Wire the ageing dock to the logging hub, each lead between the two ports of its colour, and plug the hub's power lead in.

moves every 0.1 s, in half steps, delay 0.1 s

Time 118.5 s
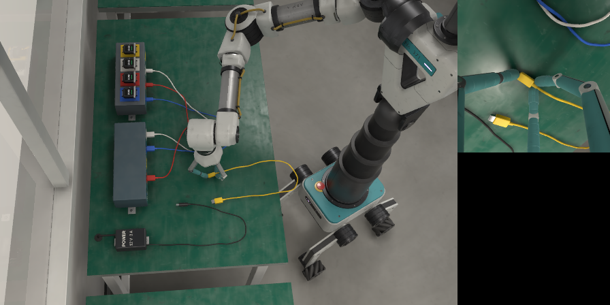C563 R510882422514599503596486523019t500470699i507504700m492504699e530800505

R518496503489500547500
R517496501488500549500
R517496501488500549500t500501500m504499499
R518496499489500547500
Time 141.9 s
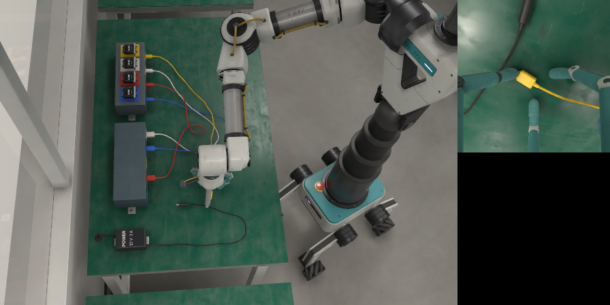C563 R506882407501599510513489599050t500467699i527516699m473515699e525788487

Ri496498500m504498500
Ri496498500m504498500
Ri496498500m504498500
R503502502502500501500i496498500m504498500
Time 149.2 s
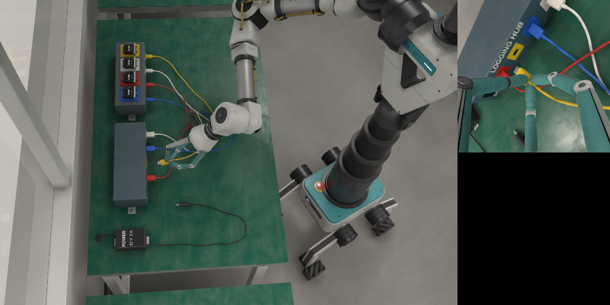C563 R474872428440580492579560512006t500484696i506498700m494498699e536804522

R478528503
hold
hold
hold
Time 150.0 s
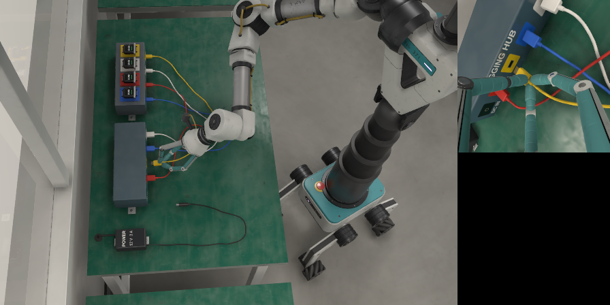C563 R469878429438579495578562506006t500484696i506498700m494498699e536807519

R493500499501502508500
R488502499503504510500
R488500499
R488498499
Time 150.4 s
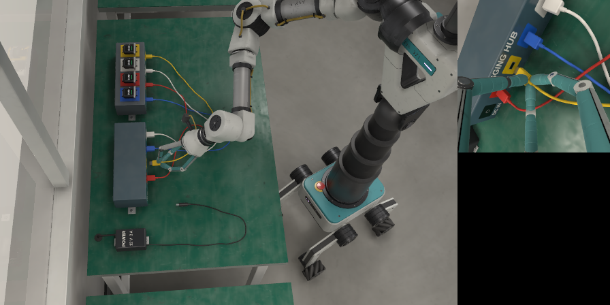C563 R468878429436577496577564506006t500484696i506498700m494498699e537807519

R488496499500500503500
R490496500
hold
hold
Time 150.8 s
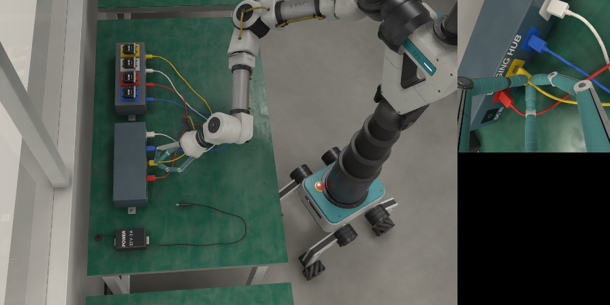C563 R466878429435576497575565505006t500484696i506498700m494498699e536807518

R498498499
Rt500505499
R498498499
hold
R496496499t500509497i472489487m528489488
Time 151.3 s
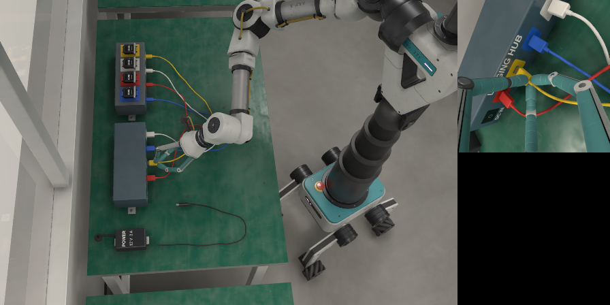C563 R465878429435576497575566505006t500485696i506498700m494498699e536808518

R491496498t500510497i471488486m529488487
R486496499
R481496498t500510497m529488486
R478494498i470487486
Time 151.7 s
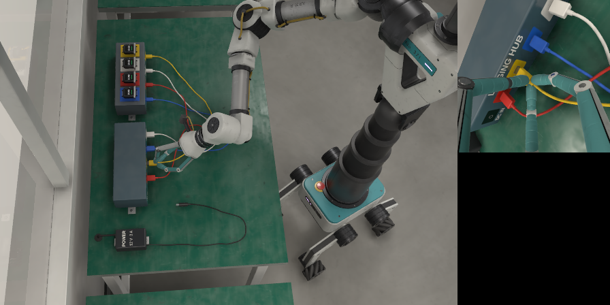C563 R465878429435576497575565506004t500486696i506499700m495499700e536807517

R476494499
R473492499
R470492500
R472492501
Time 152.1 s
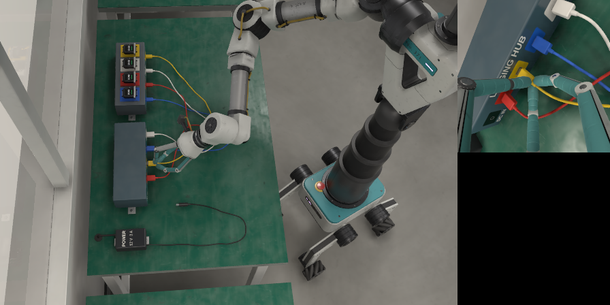C563 R464878428435576497576565506002t500490694i506503701m495502701e536807517

R473492502t500505499i470482484m530482485
R479492501
R488494503
R498496503
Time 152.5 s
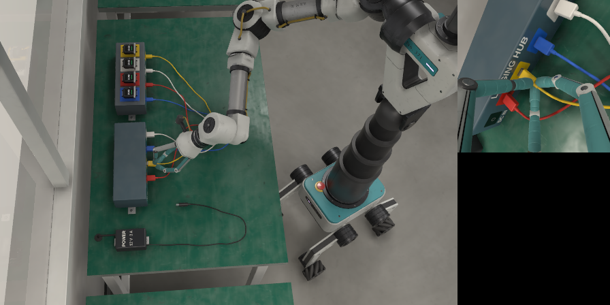C563 R463878428436576497576565506002t500492694i505506701m495505701e536807516

R508498503e499496507
R510498503
hold
R503498502
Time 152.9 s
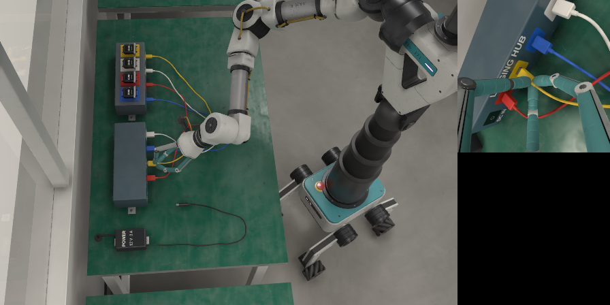C563 R464878428435576497576565506002t500488695i506501701m495501701e536807517

hold
hold
Rt500508498i473488486m526488487
Rt500501501i489497493m510497494
Rt500493503i507508498m492508498
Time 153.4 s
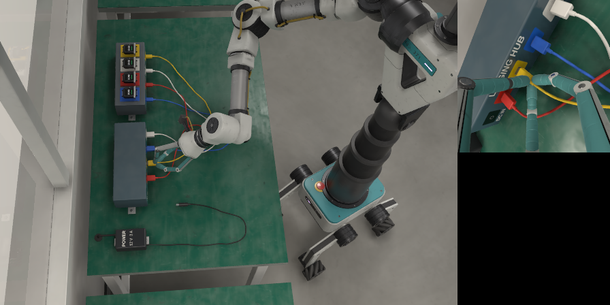C563 R464878429434575497575566505003t500487696i506500701m495500701e536807517

Rt500491504i513511499m485512499
Rt500490503i514512500m484512500
Rt500495501i509506500m490506500
Rt500499500i502502500m498501500
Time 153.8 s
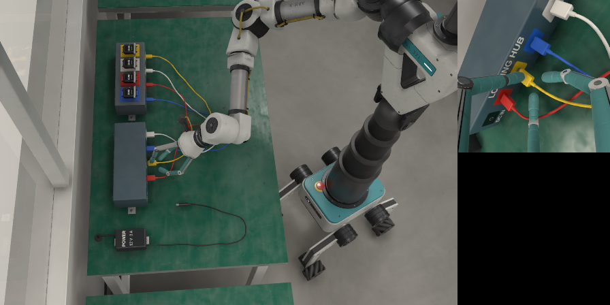C563 R464878429435576497575565505033t500477700i519511699m480511699e536807517

Rt500501500
R503494500499500504500
R506488499498500509500
R509484502498500516500
R513480500497498523500
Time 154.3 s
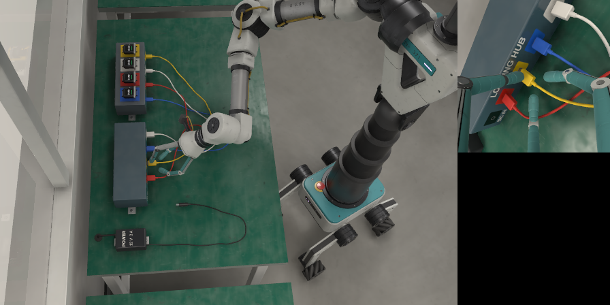C563 R464877429433574496574567505033t500477700i520512699m480511699e536807518

R517482501498498526500
R520486500498498526500
R517490501498498519500
R513494500499500512500
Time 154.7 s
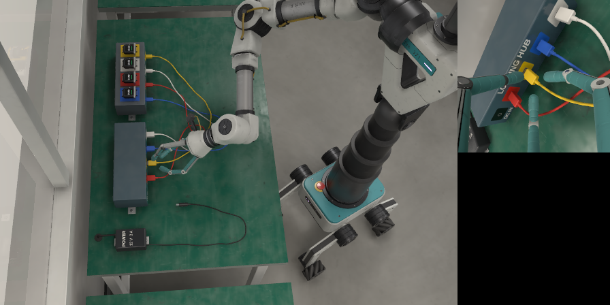C563 R466874429424564495564577505033t500477700i520512699m480511699e538809519

hold
hold
hold
hold
R498502499499498504500
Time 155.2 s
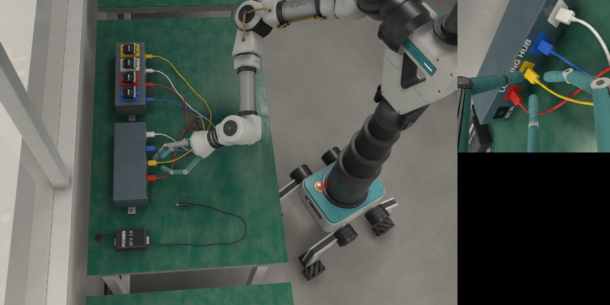C563 R467874429422562495562579504033t500477700i520512699m480511699e539810520

R496508499500498510500
R494516498501498516500
R494522498501498518500
R496522499499498517500
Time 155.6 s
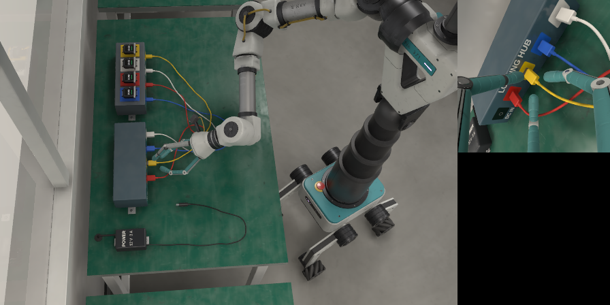C563 R466875429419559494558581505033t500477700i520512699m480511699e539811520

R498520499499498514500
R500512500500498510500
hold
hold
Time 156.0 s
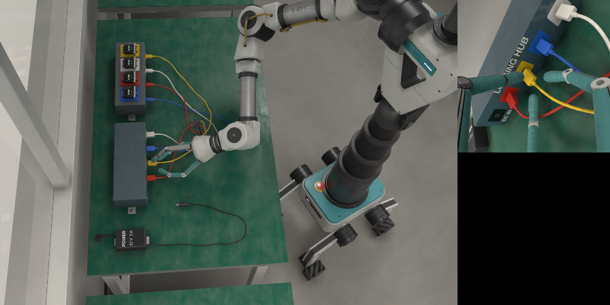C563 R464878429415551493551586505033t500477700i520512699m480511699e541814519

Rt500503500i498498500m502499500
Rt500505500i496497500m504498500
Rt500505500
Rt500505500i496498500m504499500
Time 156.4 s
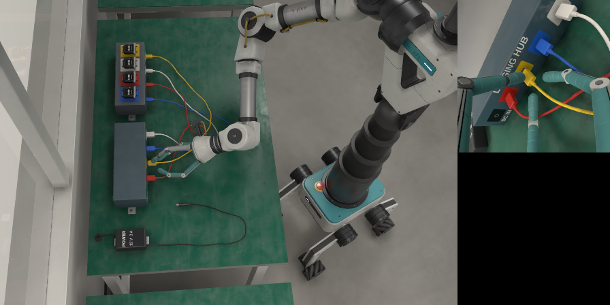C563 R464878429414551493551586505028t500480700i518510699m482510699e541814519

Rt500505500i496498500m504498500
Rt500505500i496498500m504498500
Rt500505500i496498500m504498500
Rt500501500i496498500m504498500
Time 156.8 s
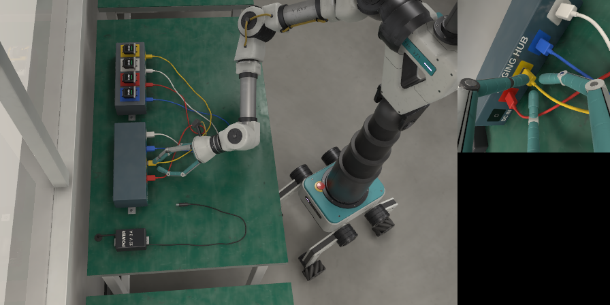C563 R464878429414551493551586505015t500487700i512507699m487507699e541814519

Rt500499500i496498500m504498500
Rt500498500i496497500m504498500
Ri496497500m504498500
Ri496497500m504498500
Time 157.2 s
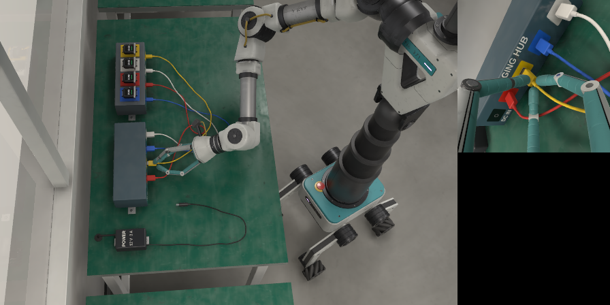C563 R464878429414551493551586505008t500487700i508505700m492505699e541814519

Ri499500500m504498500
Rt500504499i495497498m504498499
Rt500506498i493496497m505497497
hold
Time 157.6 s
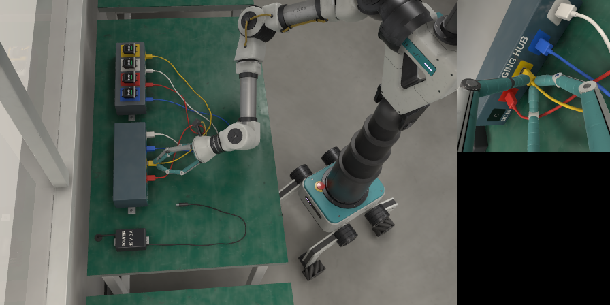C563 R464878429414551493551586505007t500487700i508504700m493504700e541814519

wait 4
Rt500508498i489493496m510494496
Rt500513496i483490492m517490493
Rt500514495i480488491m519489492
Rt500514495m520489491
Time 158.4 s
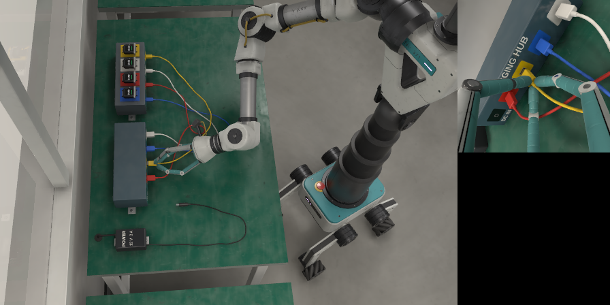C563 R464878429414551493551586505004t500490699i506504700m493504699e541814519

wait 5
R500496500
hold
hold
R499492502501502493500t500516493i477485488m523486488
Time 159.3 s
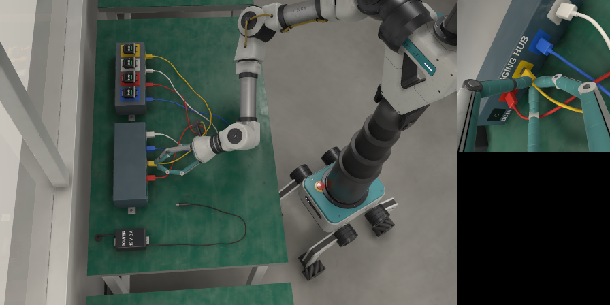C563 R464878429414551493551586505003t500491698i506505700m493504700e541814519

R497488500500502487500i476485488m524486488
R496484499499502482500t500517494
R494482498500502480500t500516494i476484487
R493484499499502484500
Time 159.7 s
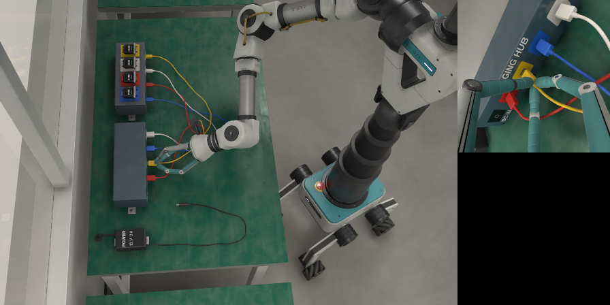C563 R464877429418557493557582505002t500493697i505505700m494505699e540813519

R491488498
R486492499
R481492498
R478492498
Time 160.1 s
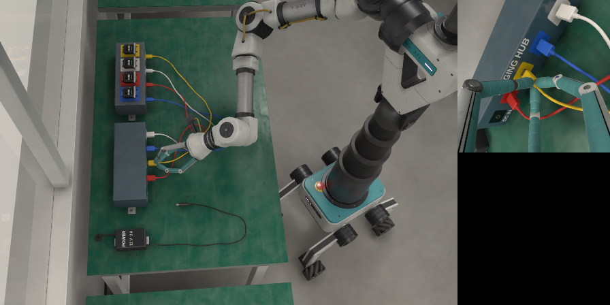C563 R464877429422562494561579505002t500494697i505506699m494506699e539811519

R474492498
R471492498
R468492498
hold
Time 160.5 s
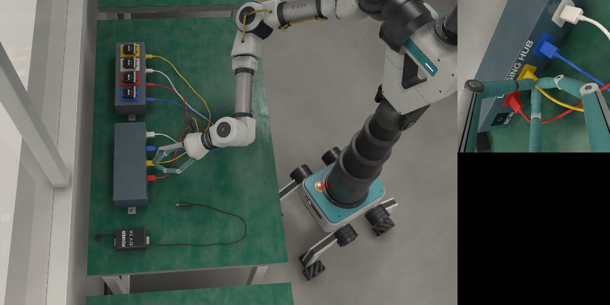C563 R462876428422562494562578505003t500496696i506508699m494508699e539810519

hold
R484496501
R494498501
R503500502
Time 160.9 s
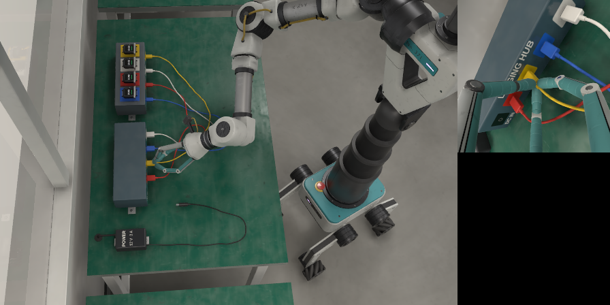C563 R462876428422562494562578505003t500497696i506509699m495508699e538810518

R512500501
R512500501
hold
hold
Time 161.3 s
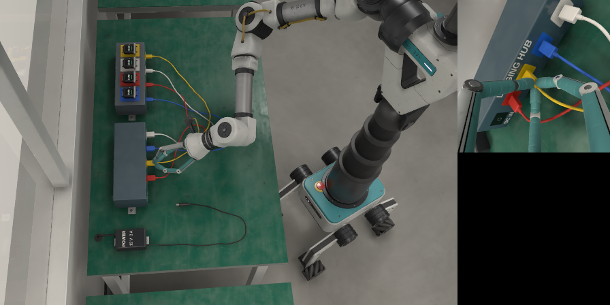C563 R463877429421561494561579504002t500494697i505506699m494506699e539811519

hold
Rt500514495i477484488
R504496501t500508497i484488491m516488491
Rt500498501i498496497m503496497
R504494501501500498500t500491503i508502500m493502500
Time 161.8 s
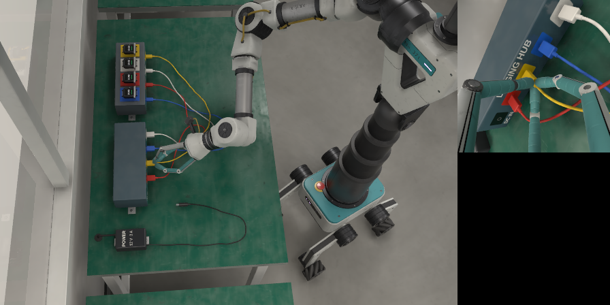C563 R463877429421561494561579504002t500493697i505506699m494505699e539811519

R506482499502500494500t500491502i509503500m492503500
R508468499501500486500t500491502i509503501m492503501
R512452494502500478500t500497500i503502500m497502500
R519442489501500473500t500498500i503502500m497502500
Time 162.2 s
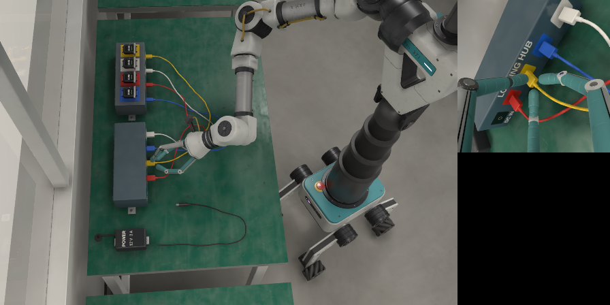C563 R463875429423563494563577505020t500483699i514508699m486508699e538810519

R526438477501500466500t500493500i506504500m494504500
R528440466503500460500t500488500i511506500m489506500
R531448456504500455500t500486500i513507500m487507500
R533458450504500455500i509505500m491505500
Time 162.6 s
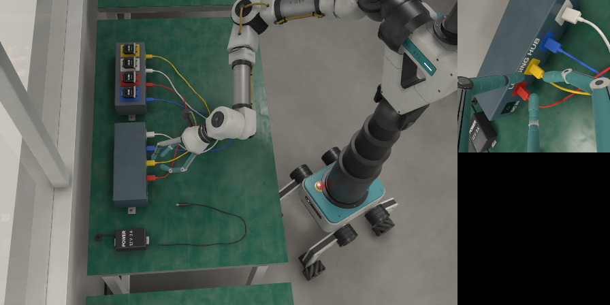C563 R468866426437578495577563505041t500473700i523513699m477513699e533803516

R532466449503500454500
R528472448503502454500
R526480447504502452500
R526486444504500452500
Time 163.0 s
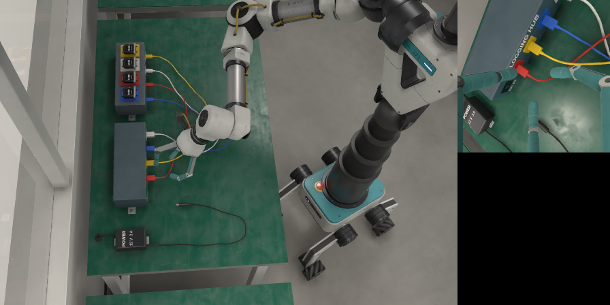C563 R473862418458591497591542506055t500466700i530517699m470517699e529798506

R526490444503500454500
R524496446503500454500
R524500446503500454500
R524508446503500454500
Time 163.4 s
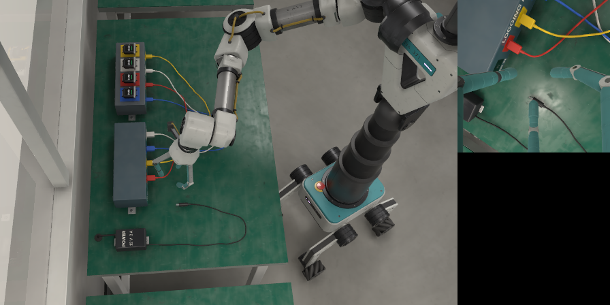C563 R478862410480598499598521506055t500466700i530517699m470517699e528796496

R524516443503500454500
R524526443501502456500
R521534450501502460500
R516540459501500466500
